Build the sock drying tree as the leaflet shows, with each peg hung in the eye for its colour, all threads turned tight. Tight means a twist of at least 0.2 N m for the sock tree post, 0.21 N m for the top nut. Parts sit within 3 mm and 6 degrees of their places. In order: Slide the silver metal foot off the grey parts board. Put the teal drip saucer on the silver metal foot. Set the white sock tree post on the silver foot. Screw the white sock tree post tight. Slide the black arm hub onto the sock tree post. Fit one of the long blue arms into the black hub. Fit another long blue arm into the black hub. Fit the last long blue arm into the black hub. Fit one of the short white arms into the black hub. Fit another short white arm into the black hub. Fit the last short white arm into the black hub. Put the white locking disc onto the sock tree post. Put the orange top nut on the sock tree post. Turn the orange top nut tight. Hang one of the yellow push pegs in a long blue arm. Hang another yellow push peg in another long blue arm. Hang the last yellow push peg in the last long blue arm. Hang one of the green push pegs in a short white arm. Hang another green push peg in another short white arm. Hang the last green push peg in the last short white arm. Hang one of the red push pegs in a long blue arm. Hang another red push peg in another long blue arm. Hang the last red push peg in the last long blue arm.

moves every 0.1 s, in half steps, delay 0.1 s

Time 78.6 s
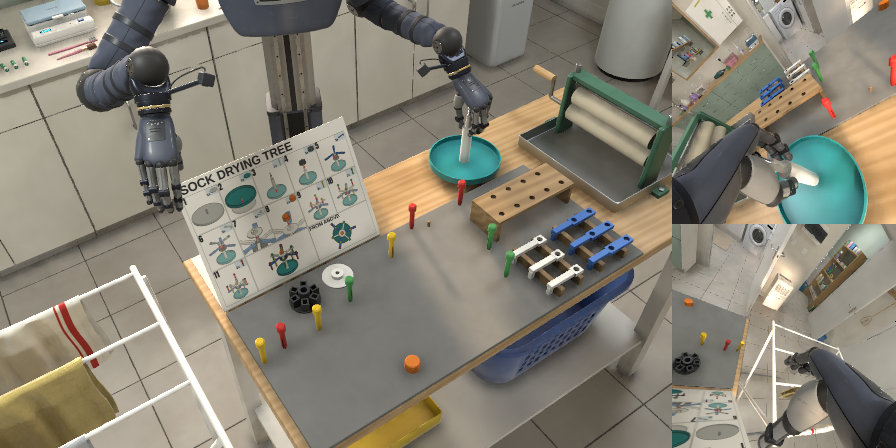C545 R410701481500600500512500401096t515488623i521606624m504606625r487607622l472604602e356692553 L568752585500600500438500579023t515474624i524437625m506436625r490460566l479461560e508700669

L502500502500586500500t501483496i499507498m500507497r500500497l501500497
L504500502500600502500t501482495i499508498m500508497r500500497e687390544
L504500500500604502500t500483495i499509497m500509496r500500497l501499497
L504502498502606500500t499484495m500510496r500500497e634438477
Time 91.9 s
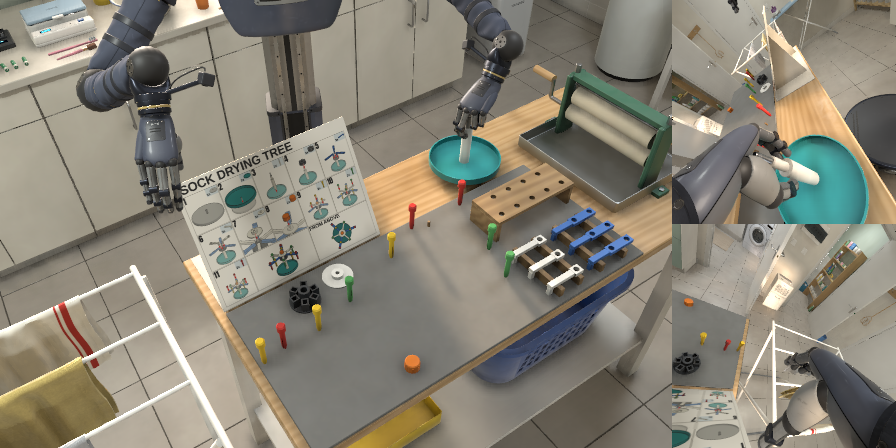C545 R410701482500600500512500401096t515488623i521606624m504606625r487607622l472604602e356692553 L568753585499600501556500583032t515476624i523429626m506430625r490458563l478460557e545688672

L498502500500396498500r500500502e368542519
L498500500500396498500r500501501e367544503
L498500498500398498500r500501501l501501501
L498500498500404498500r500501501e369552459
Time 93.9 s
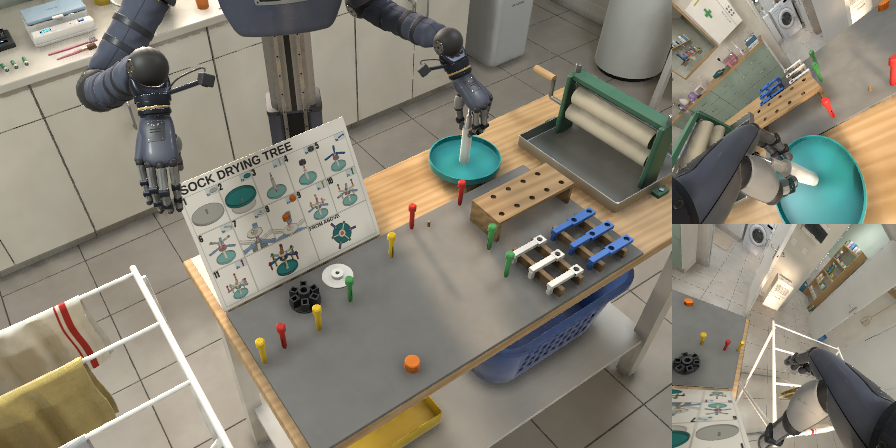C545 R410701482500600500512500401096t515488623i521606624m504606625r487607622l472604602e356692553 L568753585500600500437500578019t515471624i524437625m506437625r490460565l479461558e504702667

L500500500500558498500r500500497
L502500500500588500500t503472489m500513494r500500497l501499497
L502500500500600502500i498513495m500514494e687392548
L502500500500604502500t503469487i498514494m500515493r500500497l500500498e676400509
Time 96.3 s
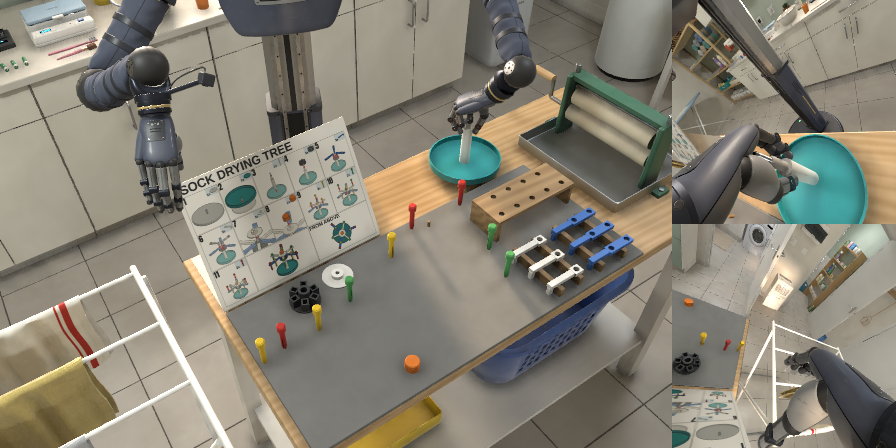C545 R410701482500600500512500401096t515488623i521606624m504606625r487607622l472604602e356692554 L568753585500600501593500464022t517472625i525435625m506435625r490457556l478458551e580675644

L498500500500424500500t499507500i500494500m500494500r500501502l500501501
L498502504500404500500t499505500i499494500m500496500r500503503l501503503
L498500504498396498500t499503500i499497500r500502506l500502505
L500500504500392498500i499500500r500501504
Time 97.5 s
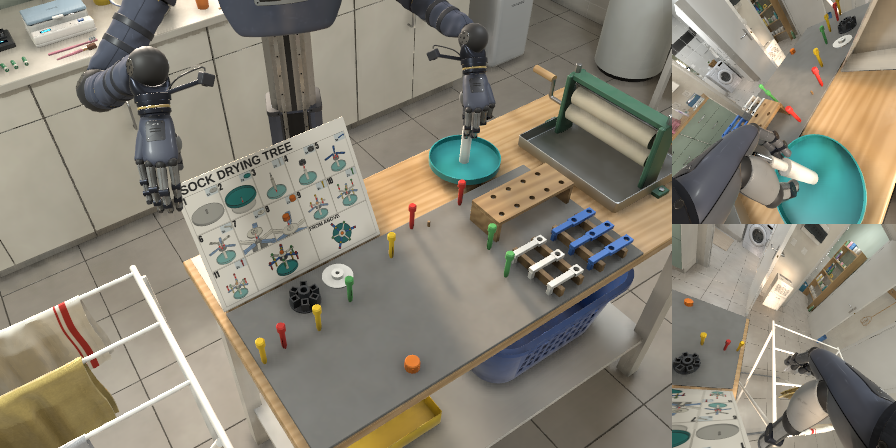C545 R410701482500600500512500401096t515488623i521606624m504606625r487607622l472604602e356692553 L568753586499600500476500597033t515477625i524430625m507430625r490460565l478461559e514698672

L498500496500414498500e405534456
L498500498500448498500e450518472
hold
L502502500500498500500
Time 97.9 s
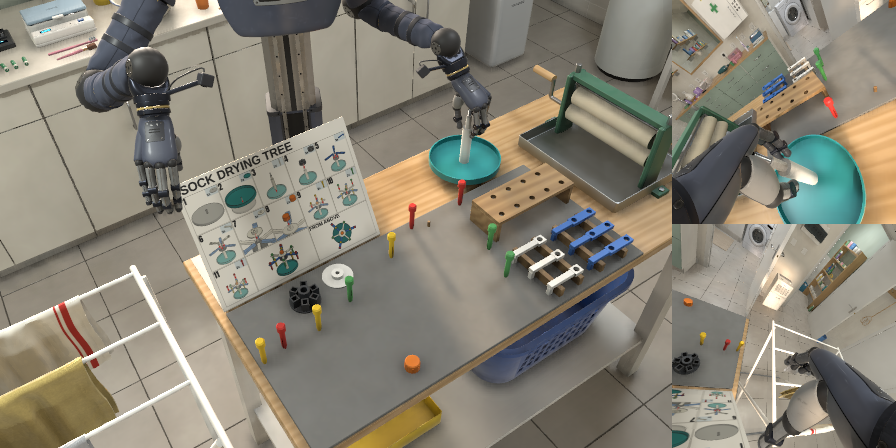C545 R410701481500600500512500401096t515488623i521606624m504606625r487607622l472604602e356692553 L568753586500600500431500572033t515477625i524430625m507430625r490460566l479461559e501703666

hold
L500500498t500495500i500504500m500504500
Lt500488500i500511500m500511500e508498503
L500500498t500490498i500504499m500504499r500500499l500500499e515494509
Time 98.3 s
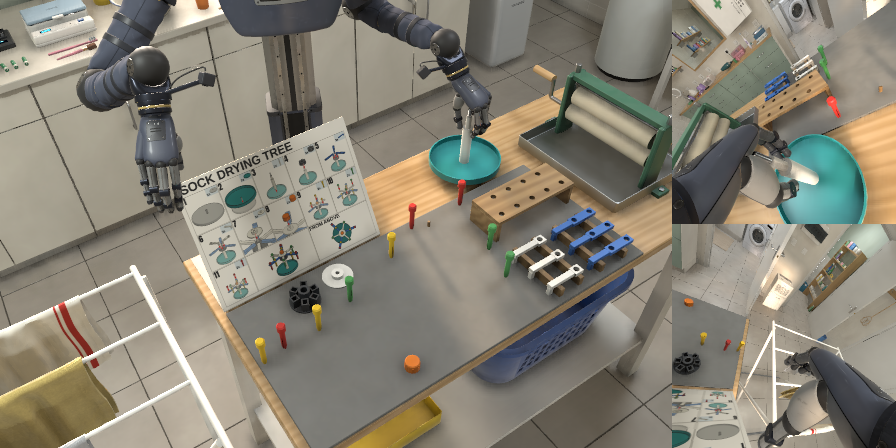C545 R410701482500600500512500401096t515488623i521606624m504606625r487607622l472604602e356692553 L568753585500600500431500573029t515475625i524432625m507432625r490460566l479461559e502703666

L502500500t500497500i500502500m500502500r500500501l501500500
Lt501490497i499504499m499505498r500500499
Lt502477493i498512497m499512496r500500498l500500498
L502500500500504500500t503465485i498518494m499518492r500500497l500500497
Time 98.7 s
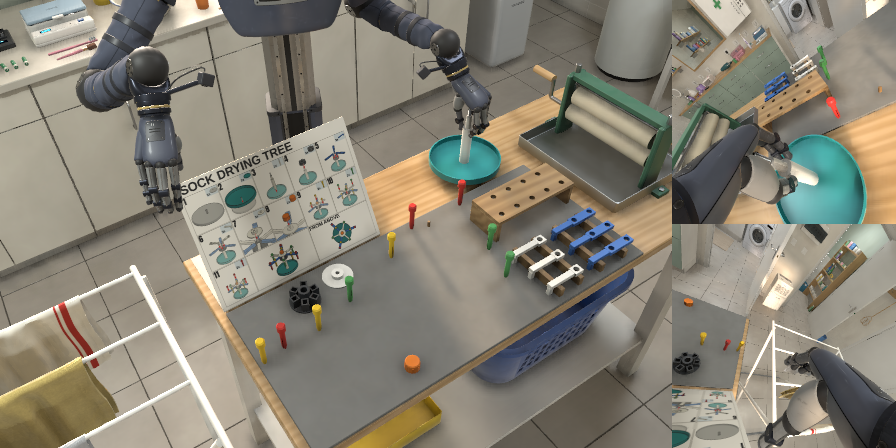C545 R410701482500600500512500401096t515488623i521606624m504606625r487607622l472604602e356692553 L568753585500600500431500573020t516471625i524436625m506436625r490460566l479461559e503702667

L502500500500530500500t504463483i498518493r500500497e566464544
L502500500500558500500m499517492r500500497l501499497
L502500500500574502500r500500497e632424555
L502500500500582502500t503465484i496516494r500500497l501499498e608444527
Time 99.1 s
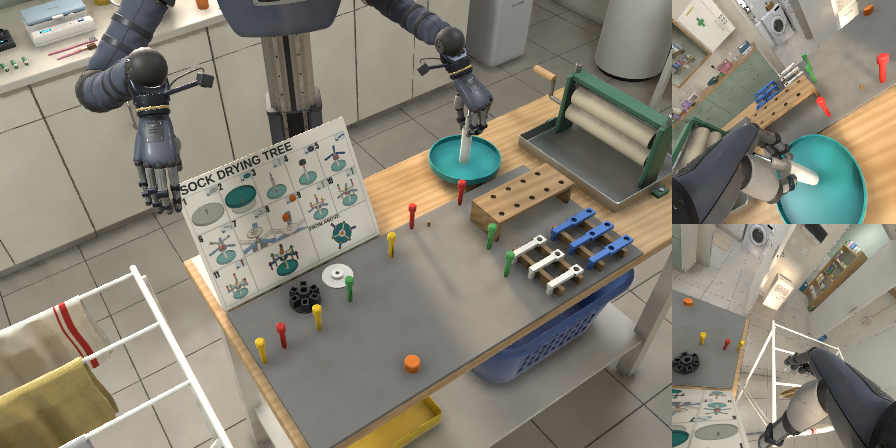C545 R410701482500600500512500401096t515488623i521606624m504606625r487607622l472604602e356692553 L568753586500600500455500589017t516469624i525438625m506437625r490460562l479460555e523691677

L502500500500584500500t502467485i496515494m500516493r500500497l500500498e582470503
L502500500500584500500t502469487m500515494l500500498e558500483
L502500498500578500500t501470488i498515495m500514494r500499497l500500498e550510474
L502500498498568500500t501471488l500499498
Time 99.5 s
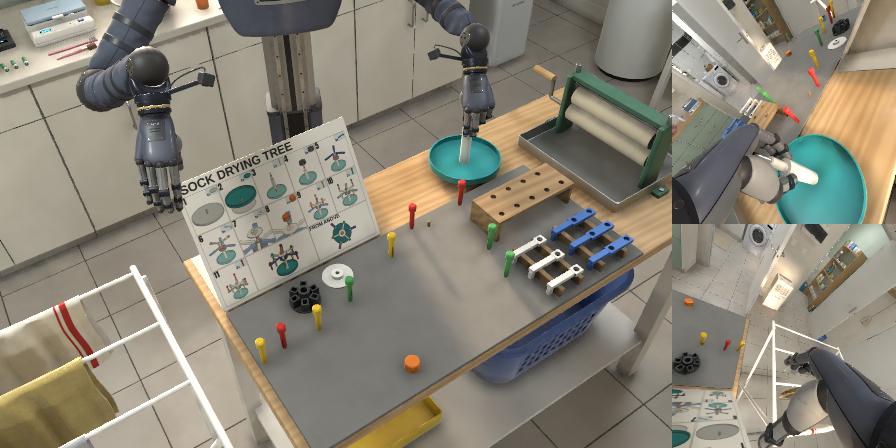C545 R410701481500600500512500401096t515488623i521606624m504606625r487607622l472604602e356692553 L568753586500600501514499599018t516469624i523437625m506437625r490460559l479460553e538688675

L502500500498540500500m500513494
L502500498500514502500t500472489i498514495r499499499
Lt500473489l500499499
Lm499513495r500498499
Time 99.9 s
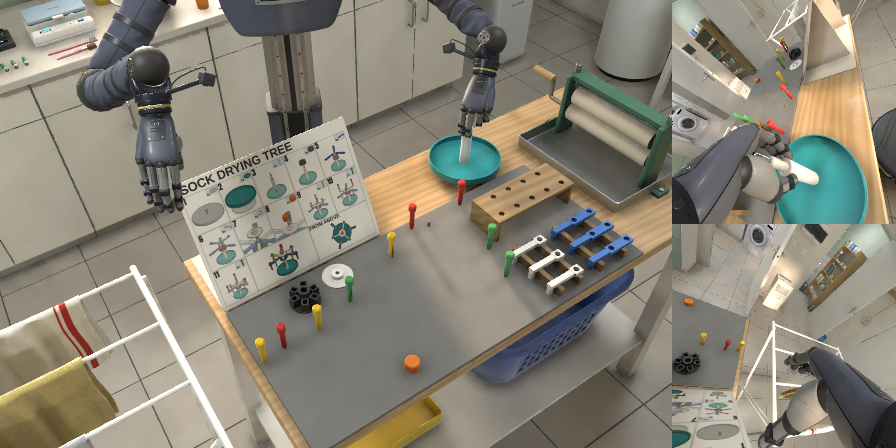C545 R410701482500600500512500401096t515488623i521606624m504606625r487607622l472604602e356692553 L568753586499600500538500593018t517469624i524437625m507437625r490459557l478459551e543687674

L502500500500504500500
L502500500500524500500
L502500498500546500500
L502500498500556500500
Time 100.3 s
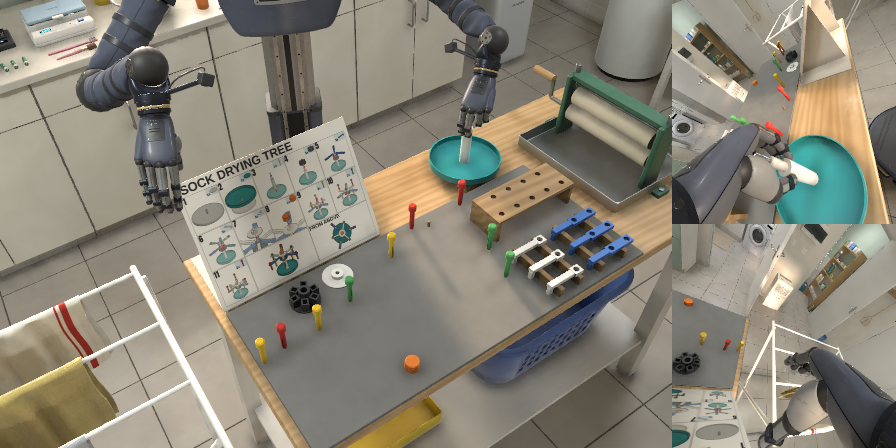C545 R410701482500600500512500401096t515488623i521606624m504606625r487607622l472604602e356692553 L568753586500600500549500587018t516470624i524437625m506437625r490457556l478458550e549686671

L502500498500552500500
L502500498500532500500
Lt499472489m500513494
hold
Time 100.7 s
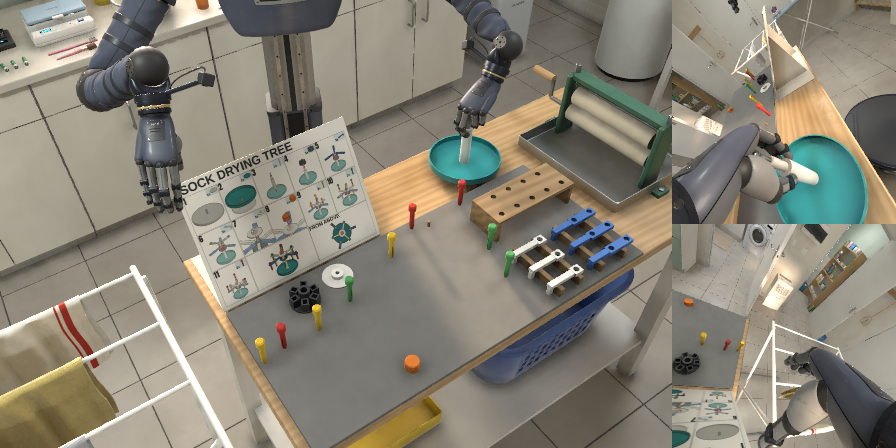C545 R410701482500600500512500401096t515488623i521606624m504606625r487607622l472604602e356692553 L568753586499600500572500569018t517470624i524437625m506437625r490457556l478458550e556684668

hold
L500500498500524500500
L500500498500548500500
L502500498502558500500
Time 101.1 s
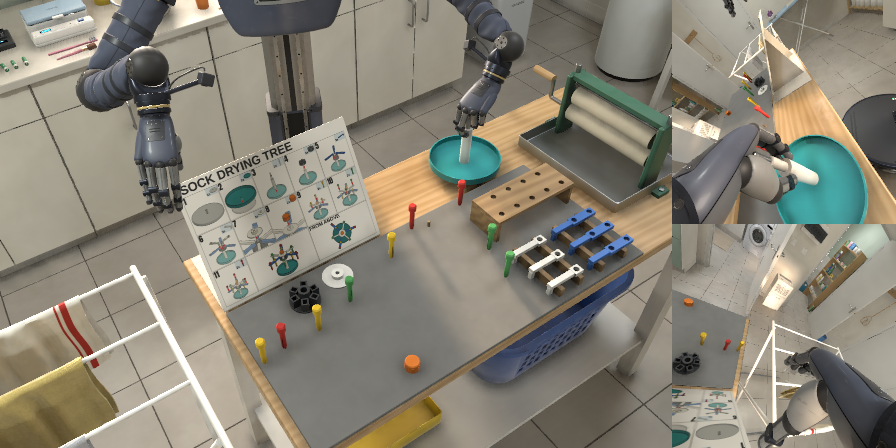C545 R410701482500600500512500401096t515488623i521606624m504606625r487607622l472604602e356692553 L568753586500600500580500560018t516470624i524437625m507437625r490457556l478458550e560683665

L502500498502552500500
L502500498500532500500
hold
Lt497471488i497515494
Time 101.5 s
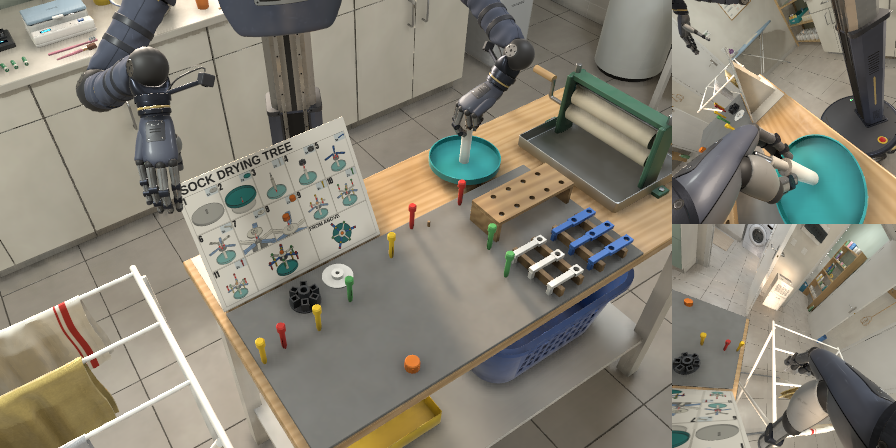C545 R410701481500600500512500401096t515488623i521606624m504606625r487607622l472604602e356692553 L568753585499600500594500534018t518469624i524437625m507437625r490457556l478458550e566682660

L500500500
L500500500500506500500
L500500500502526500500t496469487i498517494m499514494
L500500498502546498500t496468486m499515493
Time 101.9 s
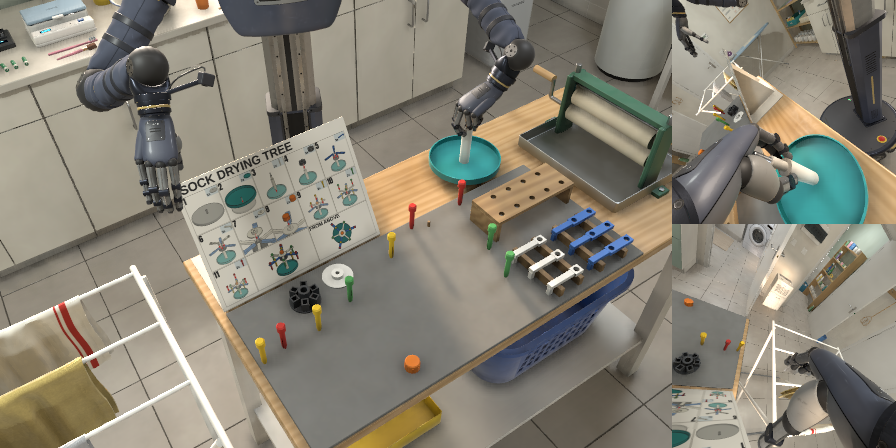C545 R410701482500600500512500401096t515488623i521606624m504606625r487607622l472604602e356692553 L568753585499600500595501531018t518469624i523437625m506437625r490457556l478458550e568681658

L500500498500554500500
L500500500500552500500
L500500500500534500500m500514494
Lt494469487
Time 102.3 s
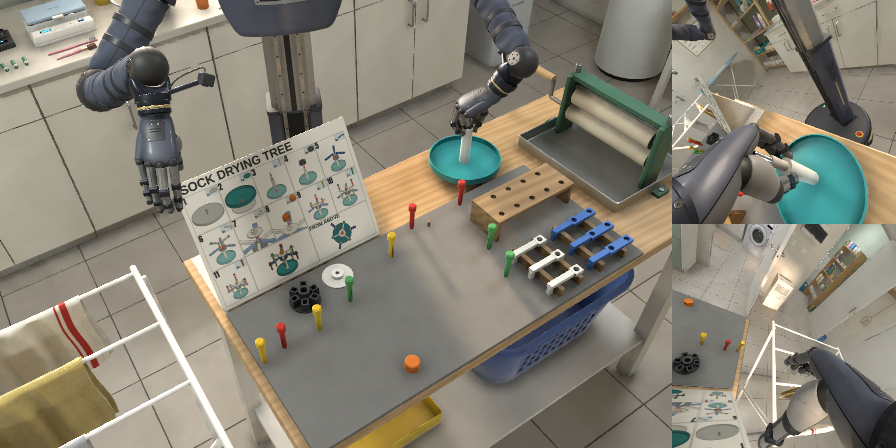C545 R410701481500600500511500401096t515488623i521606624m504606625r487607622l472604602e356692554 L568753585500600500600500495017t519469624i524436625m505438625r490457556l478458550e575679651

hold
Lt492470487
hold
Lt491471487m500513494
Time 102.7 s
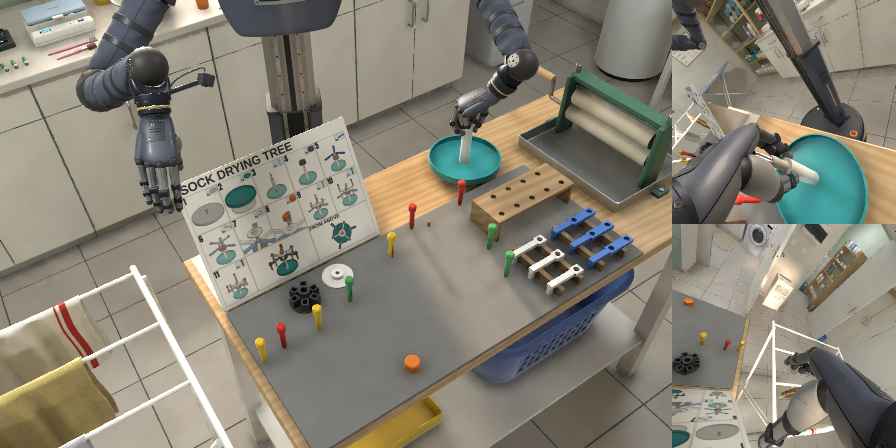C545 R410701482500600500512500401096t515488623i521606624m504606625r487607622l472604602e356692554 L568753585500600500600500493017t520469624i524436625m505438625r490457556l478458550e575679650

L500500500502522500500
L498500500502556500500t490471488i497517494
L500500500500560500500
L500500500500534500500t488471488m501512495
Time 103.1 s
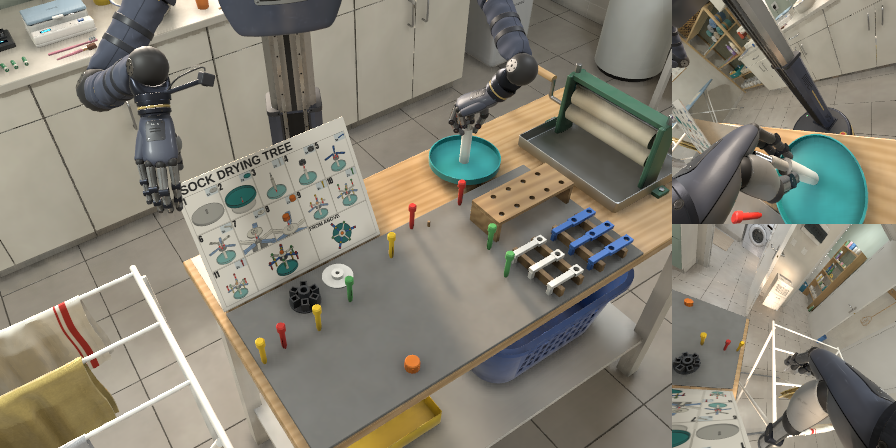C545 R410701482500600500511500401096t515488623i521606624m504606625r487607622l472604602e356692554 L568753585500600501594500466016t521468624i524436625m505439625r490457556l478458550e579677644

hold
Lt485473488m501511495
Li498517494m501510495
Lt486474489i498516495
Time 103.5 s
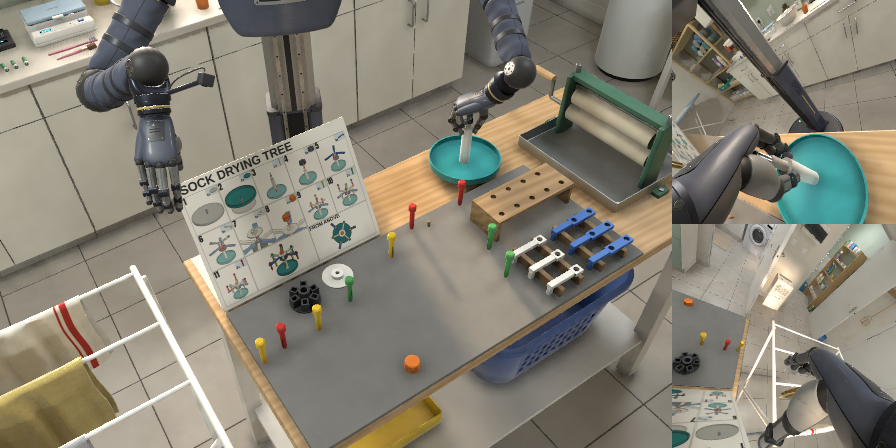C545 R410701482500600500512500401096t515488623i521606624m504606625r487607622l472604602e356692553 L568753585500600500593500463016t522468624i524436625m505439625r490457556l478458550e580677643

L500500502500500500500t486475489
L500500500500488500500i497515495m501510496
L500498500500478500500
L500494498500474500500t486475490m501509496
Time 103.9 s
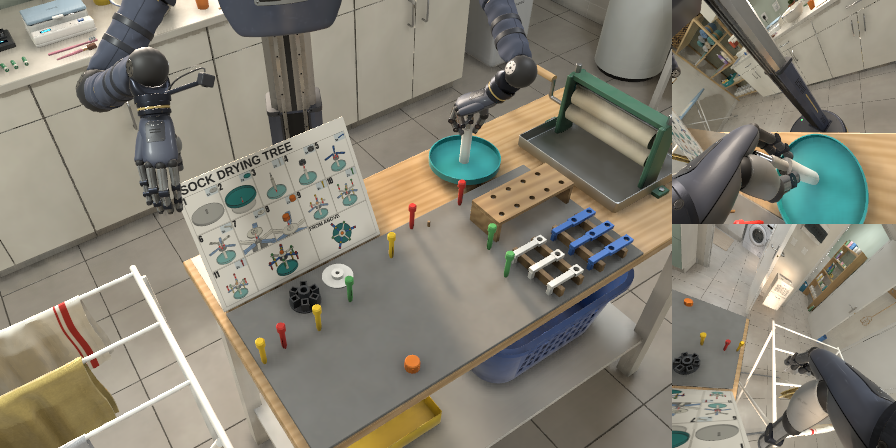C545 R410701482500600500512500401096t515488623i521606624m504606625r487607622l472604602e356692553 L568753585499600500596501472017t520469624i525436626m506438625r490457556l478458550e578677645

L498492498500476500500t487476490
L498486498i497514495
L498482498500498498500
L496478496
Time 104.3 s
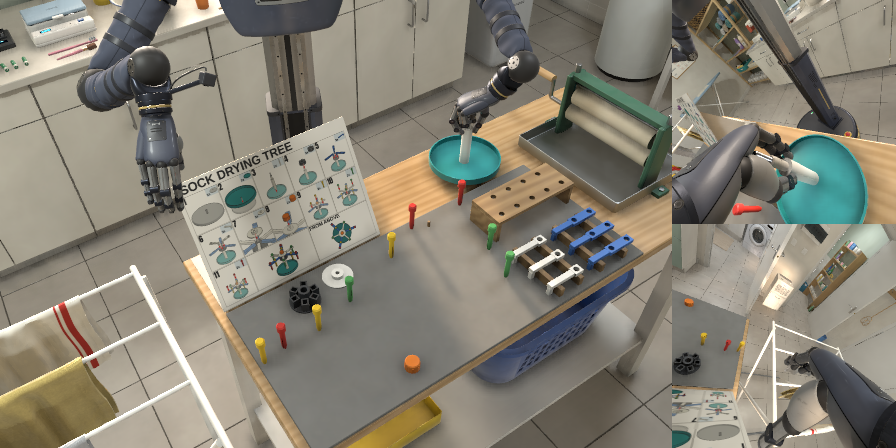C545 R411701482500600500512500401096t515488623i521606624m504606625r487607622l472604602e356692553 L569752585500600501599501483018t515469624i524436626m506437626r490457556l478458550e577678648

L496476498t502476491i498513496m499512494
L496478500
Lt508478492i498511496
L498484500498500500500t508479493
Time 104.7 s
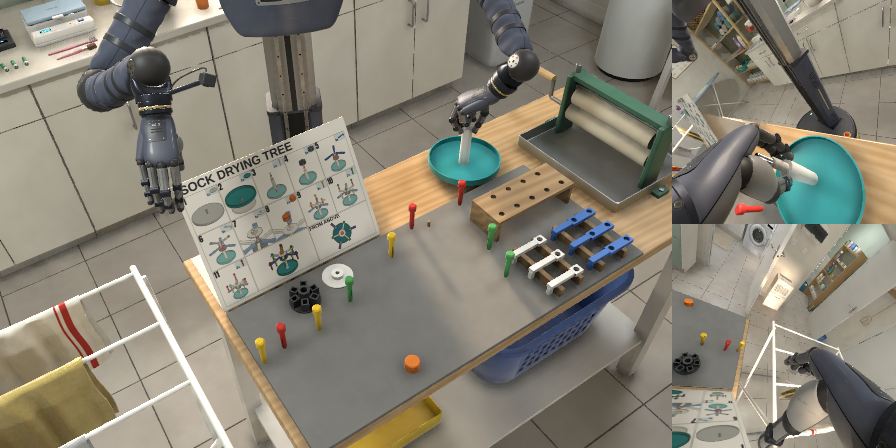C545 R411701481500600500511500401096t515488623i521606624m504606625r487607622l472604602e356692553 L568751585500600501598500482017t510468624i525437626m505435627r490457556l478458550e577677648

Lt507480493m500513494
hold
Lt505484495i498508497m500510496
Lt501495499i499503499m500503499
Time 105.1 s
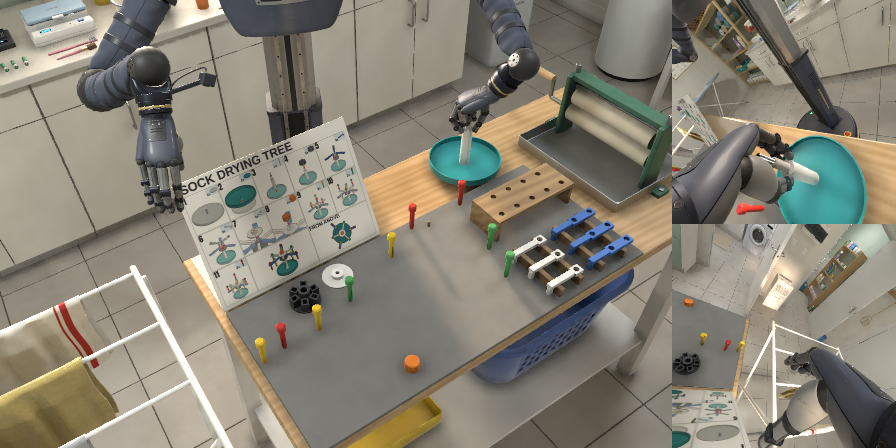C545 R411701481500600500512500401096t515488623i521606624m504606625r487607622l472604602e356692553 L568750585500600500598500482018t511468624i525437626m506435627r490457556l478458550e577677648

Lt499501500i500499500m500499500
Lt499503500i500498500m500497500
Lt499507501i501494501m500494501
Lt501510500i500492500m500492500r500501502l500501502
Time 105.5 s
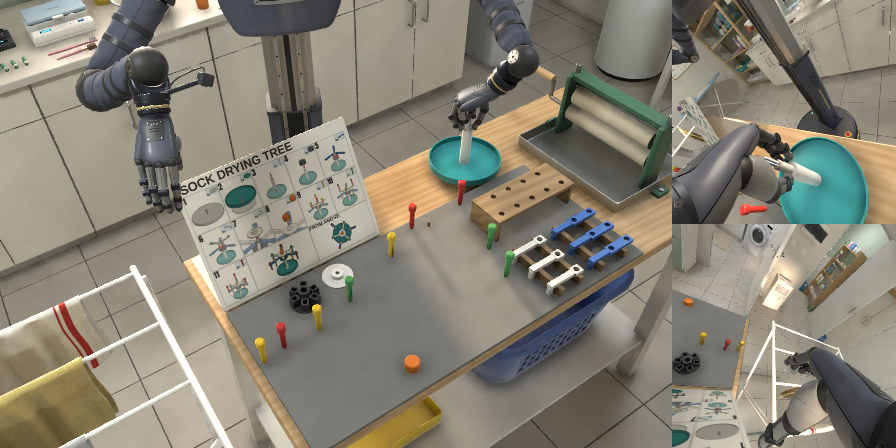C545 R410701482500600500512500401096t515488623i521606624m504606625r487607622l472604602e356692554 L568749585500600500598500482021t511470624i525435626m506433627r490457556l478458550e577677649

Lt503516500i499485500m500486499r500501504l500501503
Lt503518500i499484500m500485499r500503505l501502506
Lr500501506l500501503
Lt501507500m501495499
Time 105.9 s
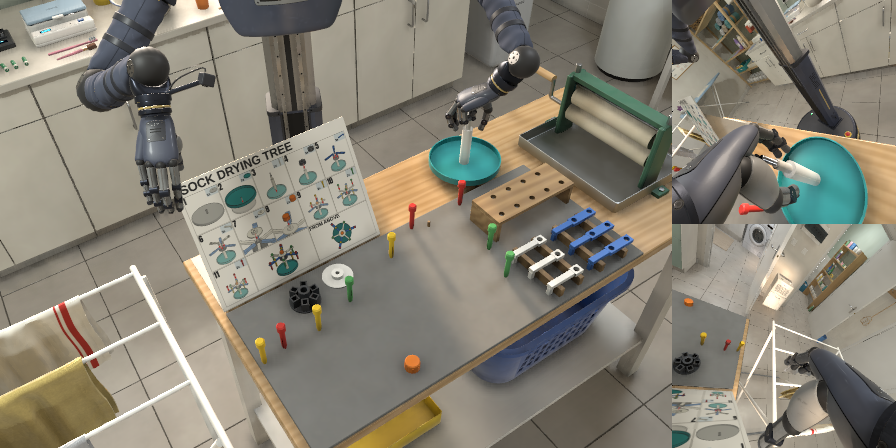C545 R410701482500600500512500401096t515488623i521606624m504606625r487607622l472604602e356692554 L568749585500600500598500482055t514488624i524418626m506417626r490460561l479460555e577677649

Lr500500504l500500502
hold
L500496500t501500500
L500468500r500500501l500500502
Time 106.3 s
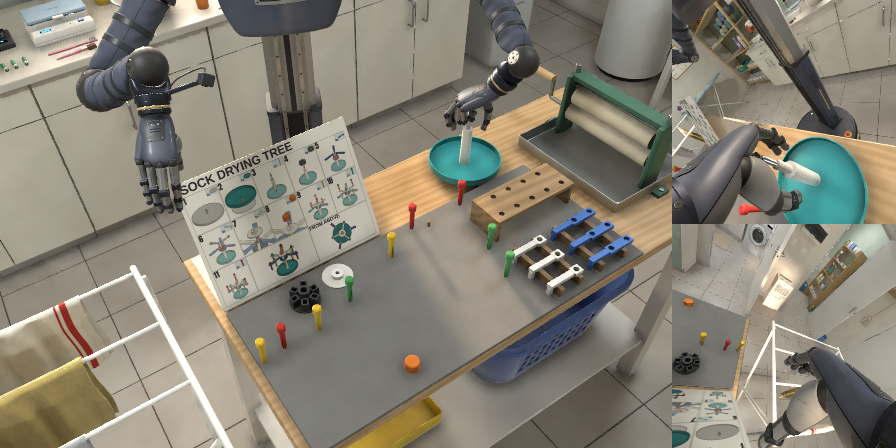C545 R410701482500600500512500401096t515488623i521606624m504606625r487607622l472604602e356692554 L568749585500600500598500483059t514490624i524417626m507416625r491460565l478460557e577677649

L498440498
L493426493
L483428483500496500500l501501501
L462460457500490500500
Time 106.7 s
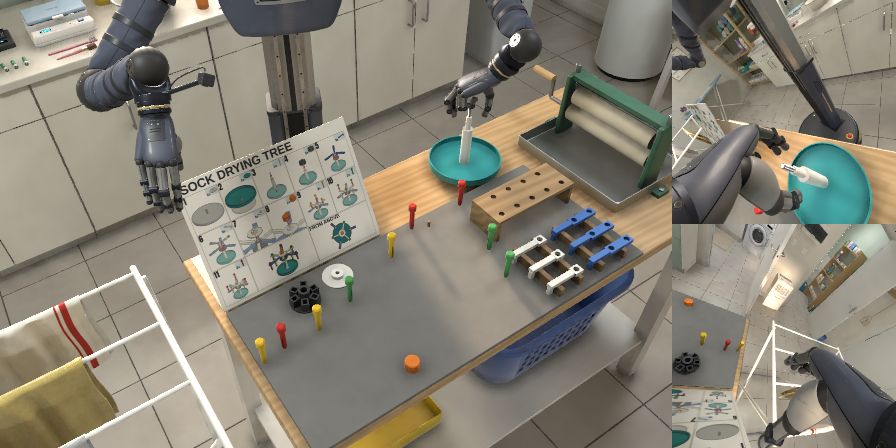C545 R410701482500600500512500401096t515488623i521606624m504606625r487607622l472604602e356692553 L566735583500600500599500484059t515490624i524417626m507416625r491460566l478460559e578674650

L440498431502486500500
L425520413502484500500
L420524407500482502500
L416526406498482502500
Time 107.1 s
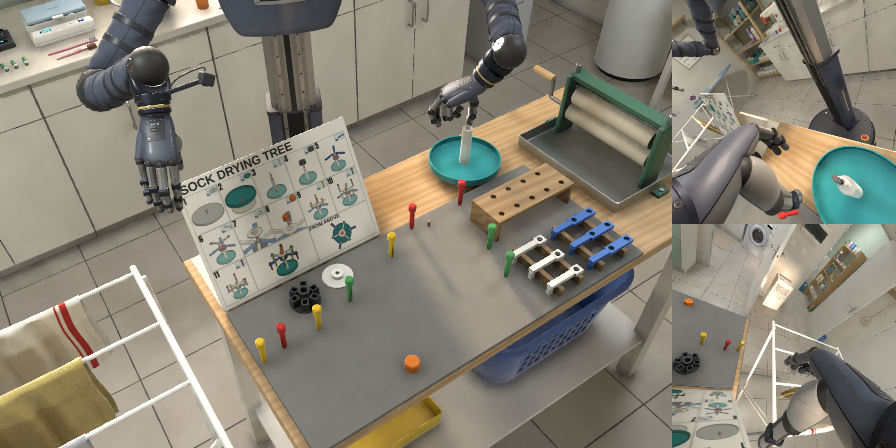C545 R410701481500600500511500401096t515488623i521606624m504606625r487607622l472604602e356692553 L552737566500600501600500495059t515490624i524417626m507416625r491460566l479461559e582677637

L414526408498482500500
L412526408498480500500
L412526406498480502500
L412528404498480502500
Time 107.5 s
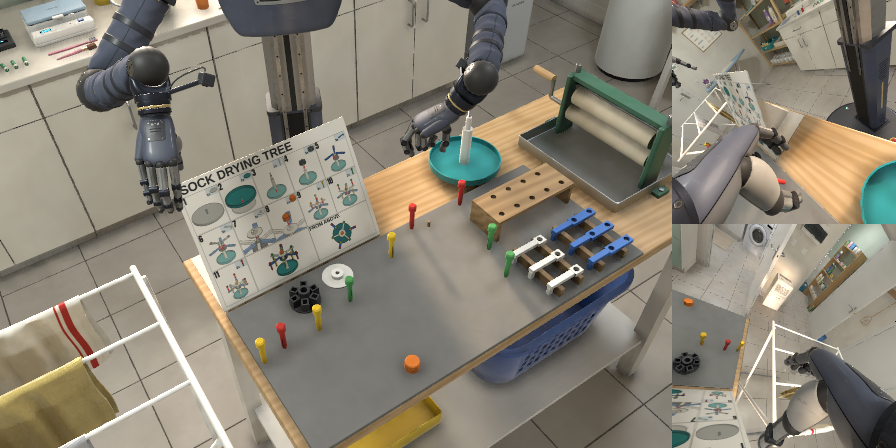C545 R410701482500600500512500401096t515488623i521606624m504606625r487607622l472604602e356692553 L533742547500600501600500509059t515490624i524417626m507416625r491460566l479461559e577690620

L412528404498480500500
L412526406498482500500e432566422
L412526406496482500500
L412526406496480500500
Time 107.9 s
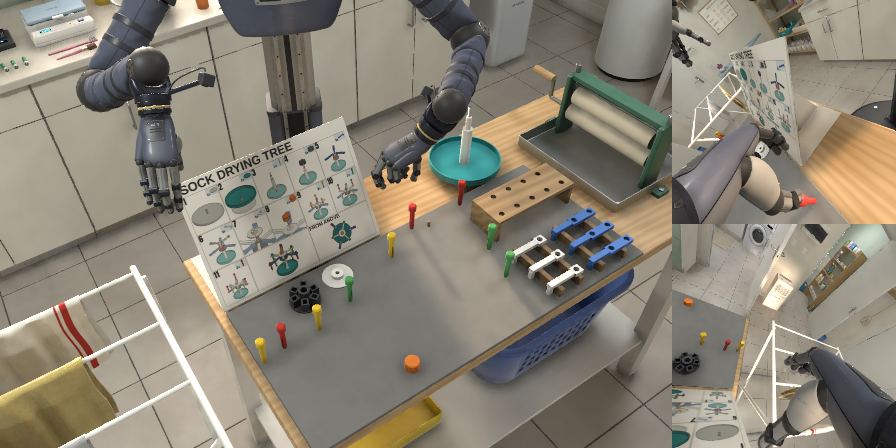C545 R410701481500600500512500401096t515488623i521606624m504606625r487607622l472604602e356692553 L515748527500600501598500522059t515490624i524417626m507416625r491460566l479461559e564704603

L414526406498480500500
L414528406498482500500
L412528406498482500500
L412526406498482500500
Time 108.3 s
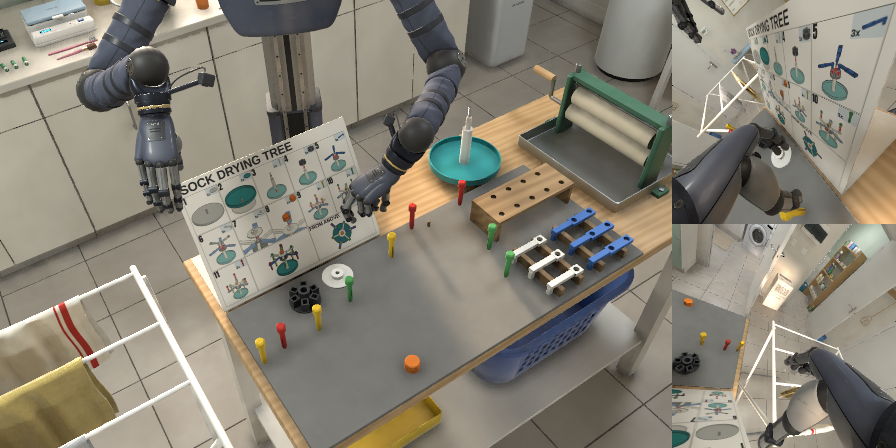C545 R410701482500600500511500401096t515488623i521606624m504606625r487607622l472604602e356692553 L496754507500600501593500536059t515490624i524417626m507416625r491460566l479461559e547710586

L412526406498480500500
L412528408498480500500
L412528408498482500500
L415526410498482500500
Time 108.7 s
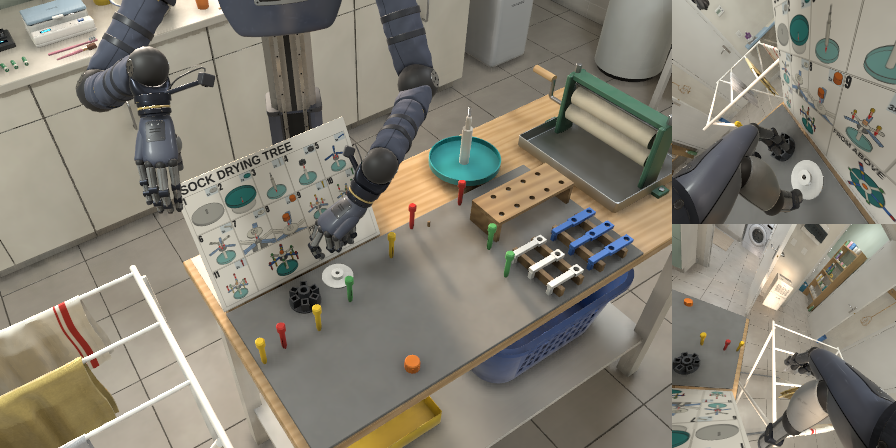C545 R410701482500600500511500401096t515488623i521606624m504606625r487607622l472604602e356692553 L478760487499600501588500548059t515490624i524417626m507416625r491460566l479461559e529709569

L421524415498484498500
L439526439496488498500
L463524463496492500500
L485516485
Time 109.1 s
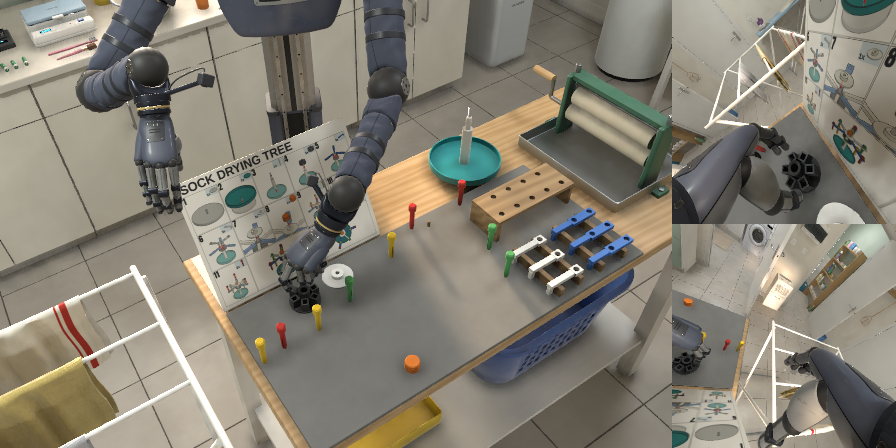C545 R410701481500600500511500401096t515488623i521606624m504606625r487607622l472604602e356692553 L465765474500600501583500556059t515490624i524417626m507416625r491460566l479461559e513702558

hold
hold
hold
hold
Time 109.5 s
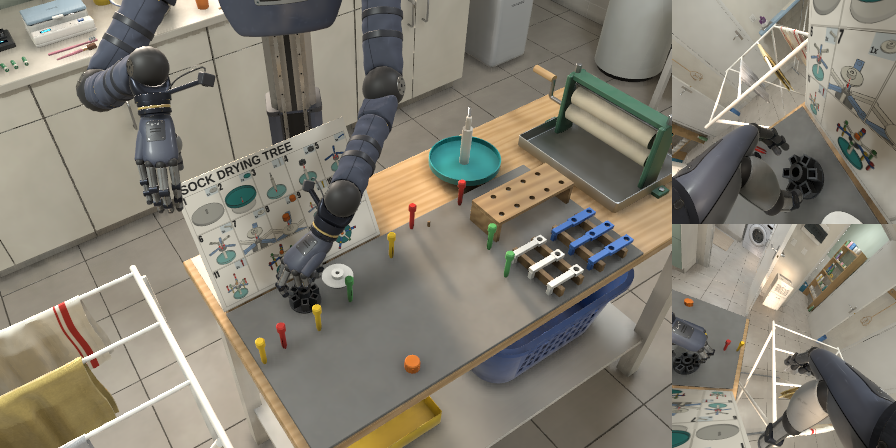C545 R410701482500600500512500401096t515488623i521606624m504606625r487607622l472604602e356692553 L464765473499600500582501557059t515490624i524417626m507416625r491460566l479461559e512701557

hold
hold
hold
hold
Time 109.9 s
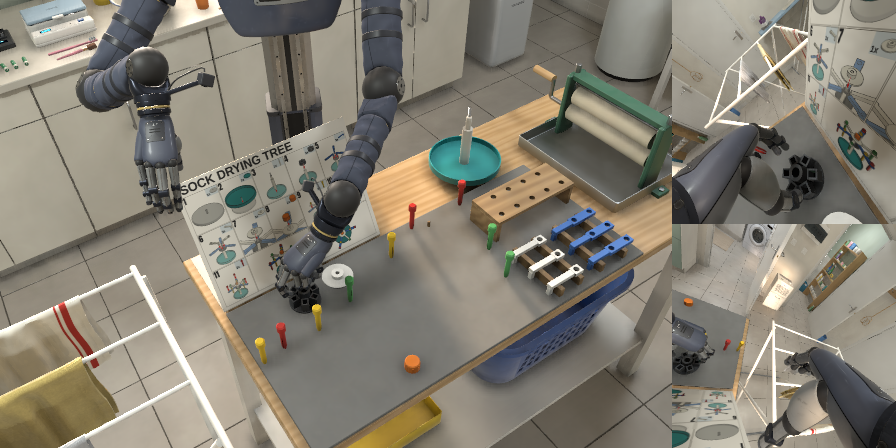C545 R410701482500600500512500401096t515488623i521606624m504606625r487607622l472604602e356692553 L464765473500600500582500557059t515490624i524417626m507416625r491460566l479461559e513701557

L504516502t500491500i499508499m500508500e508496495
L504530504500500498500t500487500i499512499m500512500e509492491
L504530502i500512500m500512500e503492492
L500524502t500490500i500511500m500512500e497494494
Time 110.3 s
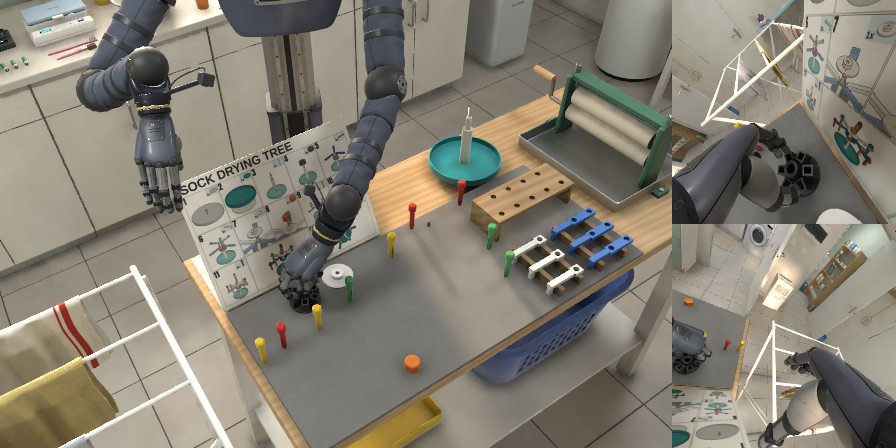C545 R410701481500600500512500401096t515488623i521606624m504606625r487607622l472604602e356692553 L465770474501600500582499557038t515479624i524427625m507427625r491460566l479461559e514700556

L500514502t500491500i500511500m500511500
Lt500491500i500505500m500507500
L502504502t500497500i500505500m500505500
Lt500501500i500501500m500501500
